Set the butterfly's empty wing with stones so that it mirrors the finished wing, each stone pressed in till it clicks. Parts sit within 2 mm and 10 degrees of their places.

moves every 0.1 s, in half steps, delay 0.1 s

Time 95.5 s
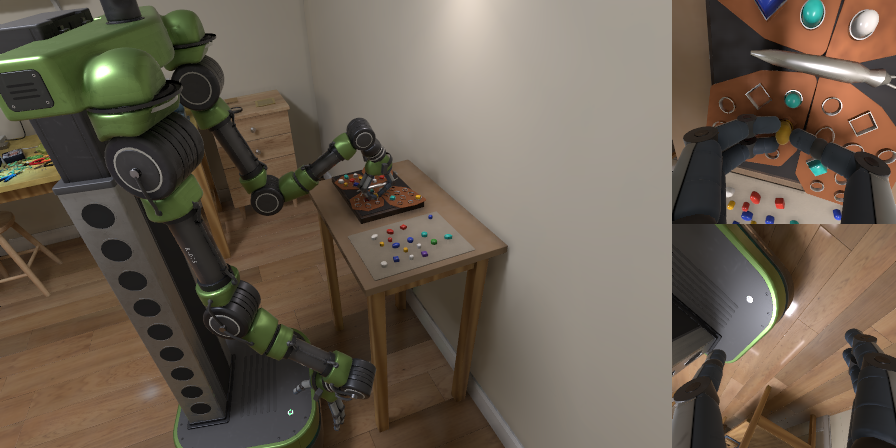C535 R458763401470595504580528447126t500425646i512574647m488574647e423660400 L512674528488599494591514540009t500514629i512488631m488488631e426656515

Lt500503500i500497500m500497500
L500500500i500497500m500497500
Li500497500m500497500
hold
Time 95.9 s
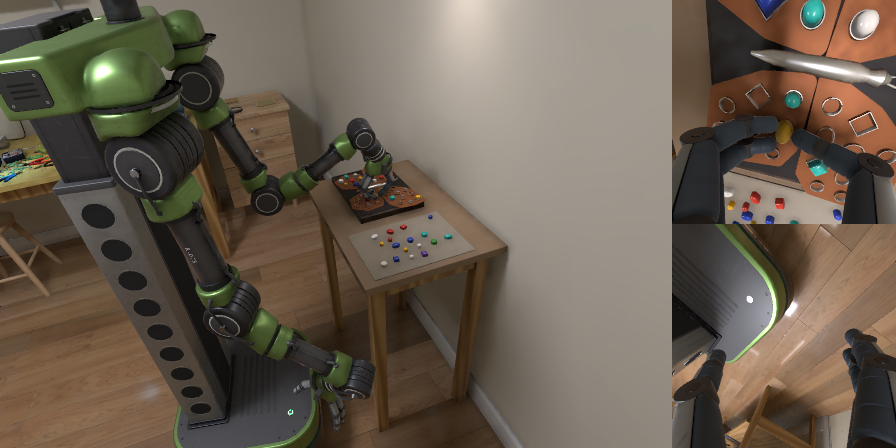C535 R458763401470595504580528447126t500425646i512574647m488574647e423660400 L512674528488599494591514540015t500516629i512485631m488485631e426656515

Lt500501500
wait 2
L497486501t500501501
L496474500499500502500
L485466494498500504500
L476470490
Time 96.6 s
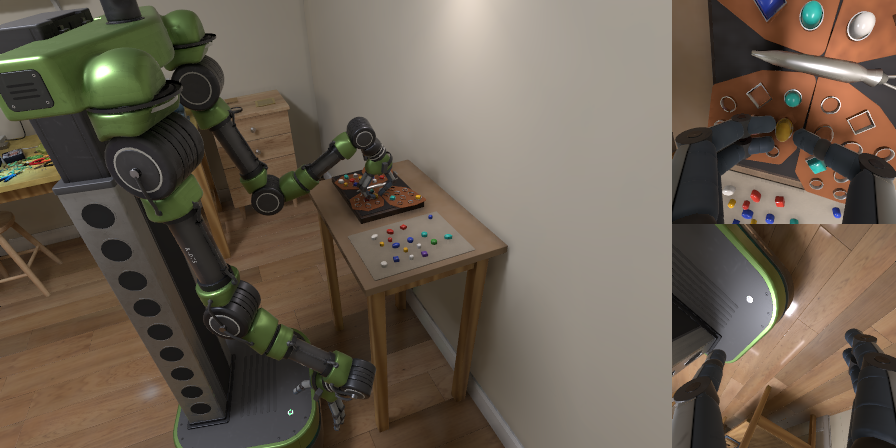C535 R458763401470595504580528447126t500425646i512574647m488574647e423660400 L512673528488599494591514540017t500518629i512483631m488483631e427656515

L470482489498500504500
L473494491498500504500
L483508493
L491518495
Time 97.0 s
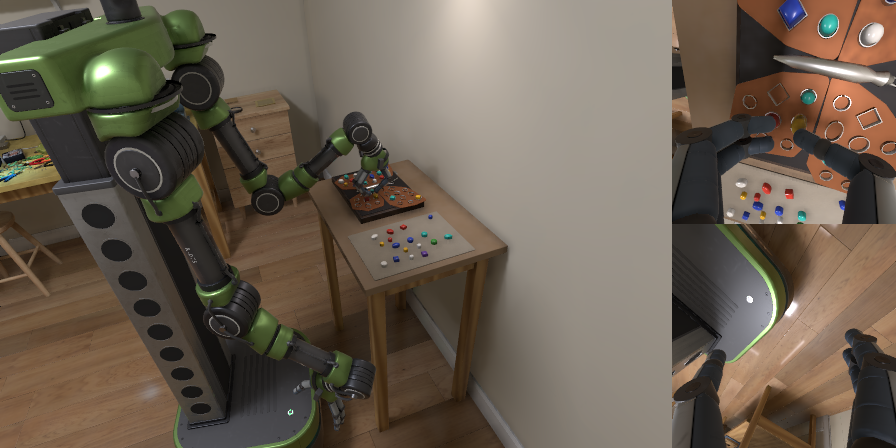C535 R458763401470595504580528447126t500425646i512574647m488574647e423660400 L508669526486599493590516540017t500518629i512483631m488483631e426656515

L498524499
L502524501
L503526504
L501530503t500503503
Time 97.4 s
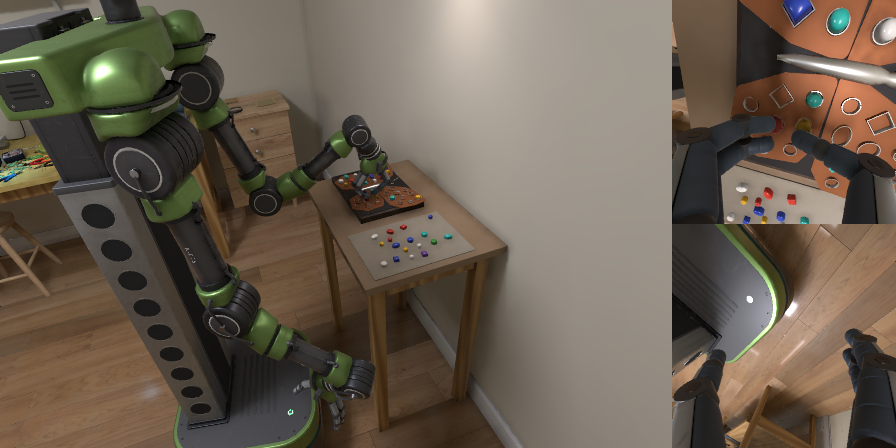C535 R458763401470595505580528447126t500425646i512574647m488574647e423660400 L507672526485599493590516540015t500515627i512483631m488483631e425657514

L501528503t500506505
hold
Lt500510508
L496520500t500512509
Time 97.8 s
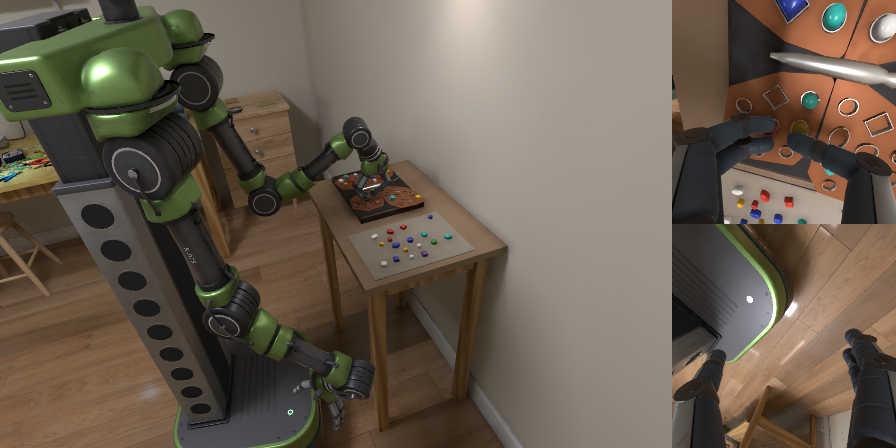C535 R458763401470595505580528447126t500425646i512574647m488574647e423660400 L508673526487599493590515540011t500511624i512483630m488483631e425657514

L492500498t500513510
L490480497t500515511
L498472504t500516510
L512474511t500514508
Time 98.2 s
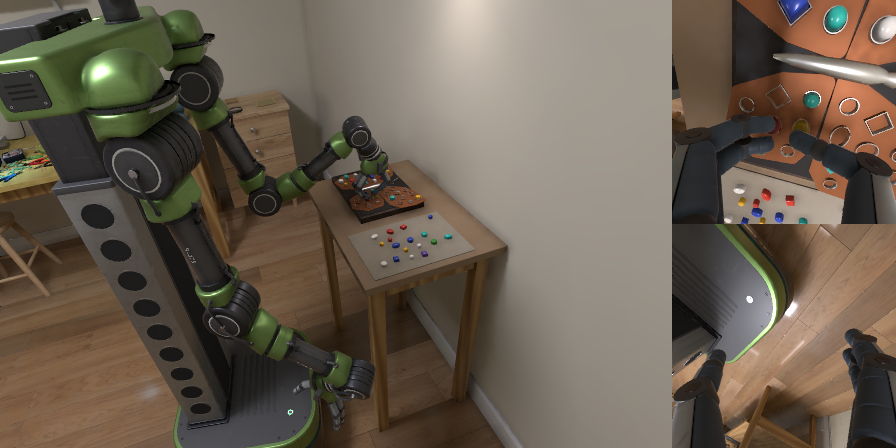C535 R458763401470595505580528447126t500425646i512574647m488574647e423660400 L507672526486599493590516540015t500515628i512483631m488483631e425657514

L519482516
L516490513t500499499
L509494509t500492495
L503496504t500491494
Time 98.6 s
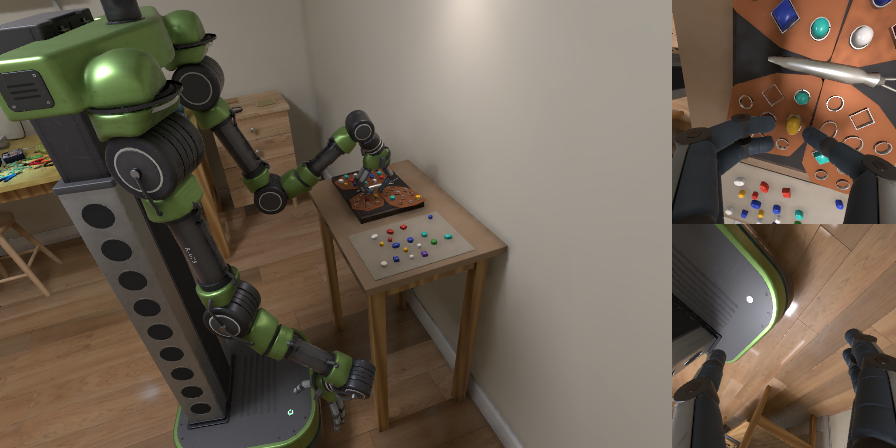C535 R458763401470595504580528447126t500425646i512574647m488574647e423660400 L510669528485599493590517540025t500526635i512483631m488483631e429655515

hold
hold
hold
L503500486501496498500t500498499i500501499m500501499
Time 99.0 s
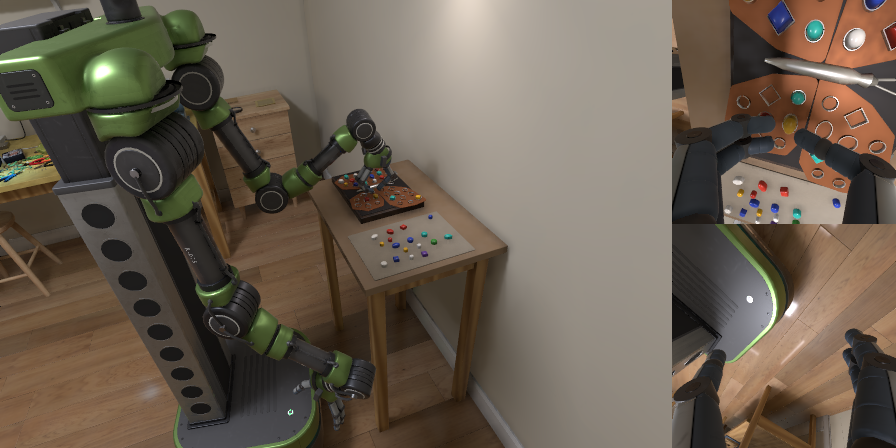C535 R458763401470595504580528447126t500425646i512574647m488574647e423660400 L510668528485599493590517540018t500519630i512483631m488483631e430655515

L508500468502492496500t500494497i500504498m500504498
L514500442502486496500t500498499i500502499m500502499
L520500422503482495500t500494497i500505498m500505498
L525498405503480495500t500501502i500500501m500499501
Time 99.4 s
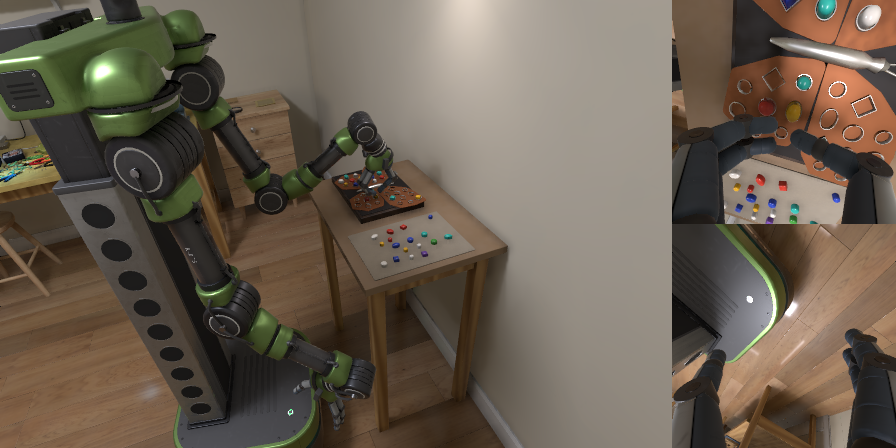C535 R458763401470595504580528447126t500425646i512574647m488574647e423660400 L512669521487599493588515546011t500514627i512486629m488486629e430655513

L528498393503478495500
L531498388503478495500
L530504385505478496500
L530518385505478494500
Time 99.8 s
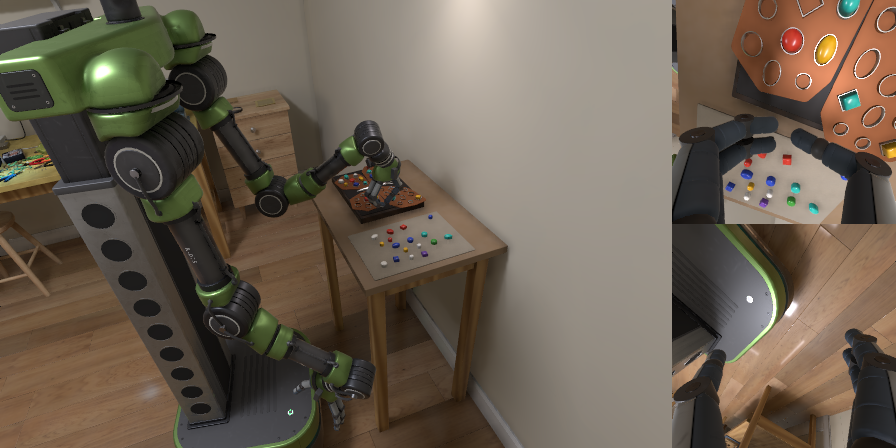C535 R458763401470595504580528447126t500425646i512574647m488574647e423660400 L517669505490599493582512556013t500515630i512486630m488485630e433654508

L531532383505478494500
L530538385504478493500
L533532384503478495500
L532520386503478495500
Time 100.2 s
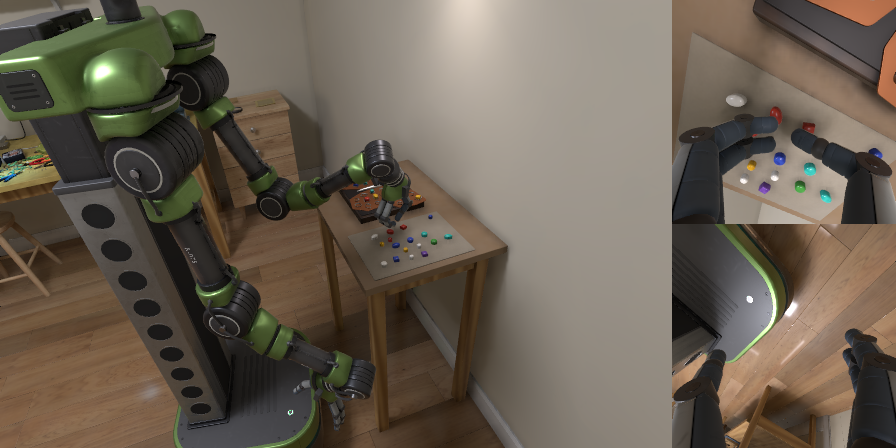C535 R458763401470595504580528447126t500425646i512574647m488574647e423660400 L523674483495600496574507567013t500516630i512486630m488485630e438651499

L532508386505480496500
L528502393505480494500
L526502403505480494500
L520502418505480496500
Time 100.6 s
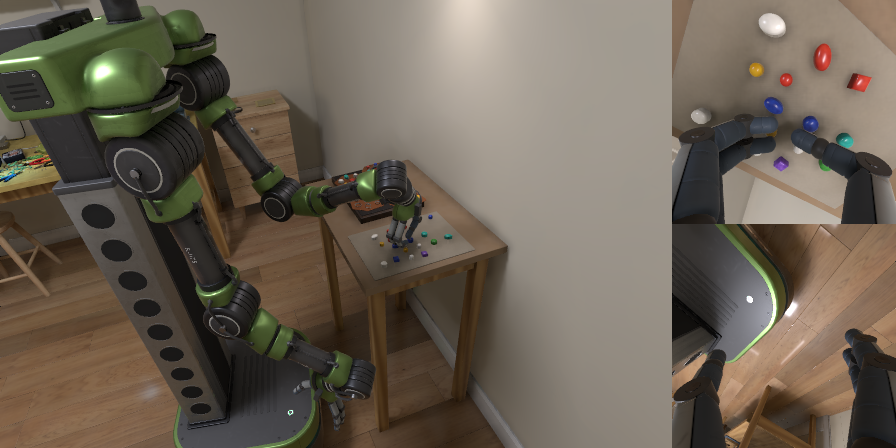C535 R458763401470595505580528447126t500425646i512574647m488574647e423660400 L528676465498600498565503576013t500516630i512486630m488485630e444646489

L516502434503482495500
L511502456502484496500
L506500471501488498500
hold
